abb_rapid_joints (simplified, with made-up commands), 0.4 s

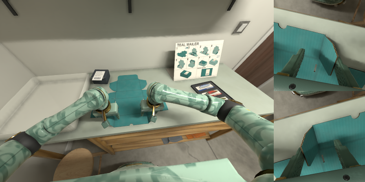R joints 55 33 -70 118 96 -116 114, 378 -99 56, 6 10 -99, -1 100 9, 60. L joints 43 30 -57 119 97 -130 115, 374 109 56, 5 -10 -99, 0 100 -10, 61. Torso joints 375. Base. Head -6 49. Camera 131 -8 549, 66 -7 -75, -10 -99 0
T_ROB_R: MoveAbsJ [55.4,33.2,-70.4,117.7,95.6,-116.0,113.8], v10, fine, tool0;
T_ROB_R: g_MoveTo 60.4;
T_ROB_L: MoveAbsJ [43.4,30.4,-56.8,119.1,97.2,-129.8,115.2], v10, fine, tool0;
T_ROB_L: g_MoveTo 60.6;
Set_torso [374.8];
Set_base [0.0,0.0,0.0];
Set_head [-5.8,48.6];

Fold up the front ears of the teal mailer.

T_ROB_R: MoveAbsJ [51.6,34.3,-66.3,118.3,92.6,-109.4,107.4], v50, fine, tool0;
T_ROB_R: g_MoveTo 12.5;
T_ROB_L: MoveAbsJ [38.9,30.1,-51.4,119.5,94.2,-123.9,107.9], v60, fine, tool0;
T_ROB_L: g_MoveTo 12.9;
